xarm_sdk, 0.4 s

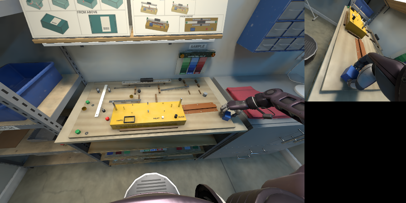R 429 -465 47, 0 0 -100, 47 88 0, 26, tips 13 18 104, 18 57 105, 3 57 105, -11 56 103, -23 54 92. Base. Camera 129 -9 544, 66 -4 -75, -7 -100 0
arm.set_servo_cartesian([428.6, -464.7, 46.9, -179.9, -0.1, 151.8])
arm.set_gripper_position(279)
arm.move_thumb(13.4, 18.0, 104.1)
arm.move_index(17.7, 57.2, 105.3)
arm.move_middle(3.3, 57.0, 104.7)
arm.move_ring(-10.7, 55.6, 102.6)
arm.move_little(-22.9, 53.6, 92.0)
base.move(0.0, 0.0, 0.0)

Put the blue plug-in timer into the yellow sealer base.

arm.set_servo_cartesian([428.4, -464.4, 67.4, -179.9, -0.1, 151.8])
arm.set_gripper_position(125)
arm.move_thumb(13.0, 25.9, 102.7)
arm.move_index(17.6, 53.7, 104.6)
arm.move_middle(3.4, 55.8, 104.4)
arm.move_ring(-10.6, 53.8, 101.8)
arm.move_little(-22.7, 53.4, 92.1)
base.move(0.0, 0.2, 0.0)
